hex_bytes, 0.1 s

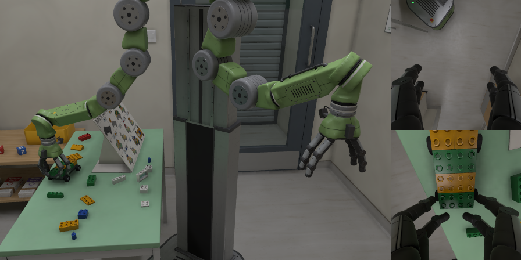R -620 738 1234, 0 100 1, 98 1 -19, 76, tips 18 -45 146, 18 46 147, -18 21 143, -18 -21 143. L 361 426 744, 0 100 0, 99 0 15, 126, tips 18 74 147, 18 -74 147, -18 -74 147, -18 74 147. Base. Camera 1507, 0 40 92, 100 0 0

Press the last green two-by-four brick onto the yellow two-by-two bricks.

7FE80A7957F58198386378008498048007B58028007D78088008368088017FC7FE800800800000800800800800800800800800800800800800800800800
